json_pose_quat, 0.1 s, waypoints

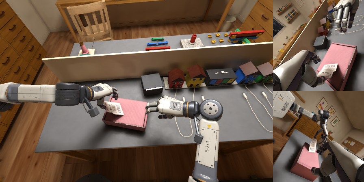R 569 -314 164, 2 50 -86, -3 86 50, 51, tips 15 13 124, 23 80 125, 7 80 125, -10 40 66, -22 39 60. L 565 -95 170, 4 0 -100, -91 41 -3, 52, tips 15 -14 124, 24 -80 125, 6 -80 125, -10 -40 66, -22 -39 60. Base. Camera 335 -335 696, 51 21 -83, 30 -95 -5
{"right": {"position": [0.569, -0.314, 0.164], "rotation": [0.015, -0.011, 0.965, 0.260], "gripper": 0.051, "thumb": [0.015, 0.013, 0.124], "index": [0.023, 0.080, 0.125], "middle": [0.007, 0.080, 0.125], "ring": [-0.010, 0.040, 0.066], "little": [-0.022, 0.039, 0.060]}, "left": {"position": [0.565, -0.095, 0.170], "rotation": [0.015, -0.541, 0.841, -0.010], "gripper": 0.052, "thumb": [0.015, -0.014, 0.124], "index": [0.024, -0.080, 0.125], "middle": [0.006, -0.080, 0.125], "ring": [-0.010, -0.040, 0.066], "little": [-0.022, -0.039, 0.060]}, "base": [0.000, 0.000, 0.000]}

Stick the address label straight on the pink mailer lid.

{"right": {"position": [0.570, -0.313, 0.163], "rotation": [0.014, -0.006, 0.965, 0.262], "little": [-0.021, 0.040, 0.059]}, "left": {"position": [0.566, -0.097, 0.169], "gripper": 0.053, "thumb": [0.014, -0.014, 0.125], "little": [-0.021, -0.039, 0.060]}}
